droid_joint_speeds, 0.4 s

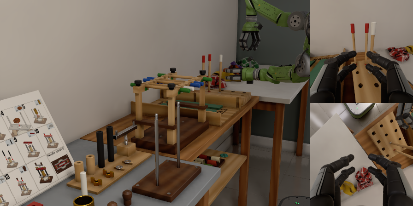R joints 21 -6 81 39 120 150 42, 504 -349 1037, 1 3 -100, 56 83 4, 33, tips 18 -25 146, 18 25 147, -18 24 146, -18 -25 147. L joints -50 -6 12 72 72 44 -2, 537 -112 926, 97 -21 -9, -22 -98 -4, 23, tips 18 19 147, 18 -20 147, -18 -20 147, -18 19 147. Torso joints 788. Base. Camera -85 1771 1301, 48 -84 -26, -87 -49 -2

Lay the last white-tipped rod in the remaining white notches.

[0.00, 0.00, 0.00, 0.00, 0.00, 0.00, 0.00, 0.74, 0.000, 0.000, 0.000, 0.000, 0.000, 0.000, 0.000, 0.000, 0.000, 0.000, 0.000, 0.000, -0.08, 0.46, -0.28, -0.47, -0.63, 0.20, 0.64, 0.82, 0.000, 0.000, 0.000, 0.000, 0.000, 0.000, 0.000, 0.000, 0.000, 0.000, 0.000, 0.000, 0.000, 0.000, 0.000, 0.000]
